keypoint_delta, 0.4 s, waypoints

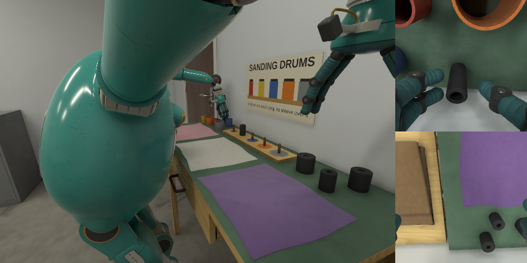R 240 64 285, 0 100 0, -33 0 94, 126, tips 0 -75 146, 12 74 147, -12 74 147. L 154 252 1191, 19 98 7, -34 0 94, 37, tips 0 27 145, 12 -26 146, -12 -26 147. Base. Camera 1160, -1 28 96, 100 5 0

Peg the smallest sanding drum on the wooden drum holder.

R499500501502500499502501499 L501501498505500488495500513t500493500i500508500m500508500 B500500500
